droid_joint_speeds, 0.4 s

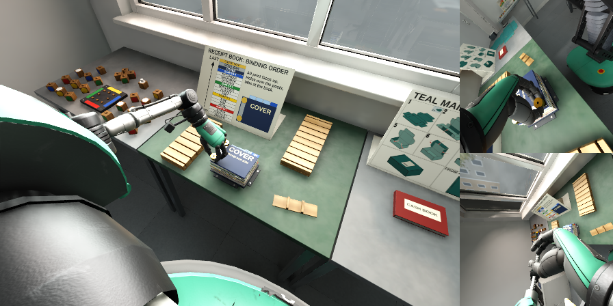R joints 59 74 -50 111 -27 49 -117, 424 -123 1338, -29 92 26, 70 38 -60, 19, tips 15 30 124, 24 64 125, 6 64 125, -10 40 66, -22 39 59. L joints 34 48 -42 58 97 -76 -102, 442 348 840, 1 1 -100, 2 100 1, 17, tips 15 -31 123, 24 -63 125, 6 -63 124, -10 -43 56, -22 -42 51. Torso joints 389. Base. Head 32 50. Camera 72 40 1442, 53 34 -78, 53 -85 -1

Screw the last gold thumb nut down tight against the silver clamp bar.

[0.00, 0.01, 0.00, 0.01, 0.00, -0.01, 0.00, 0.80, 0.000, 0.000, 0.000, 0.000, 0.000, 0.000, 0.000, 0.000, 0.000, 0.000, 0.000, 0.000, 0.000, 0.000, 0.000, 0.41, -0.32, -0.24, -0.56, -0.28, -0.56, -0.89, 0.96, -0.006, 0.052, 0.018, 0.005, -0.031, 0.009, 0.002, -0.023, 0.007, 0.000, 0.000, 0.000, 0.000, 0.000, 0.000, 0.000, 0.000, 0.000, 0.000, 0.00, 0.00]
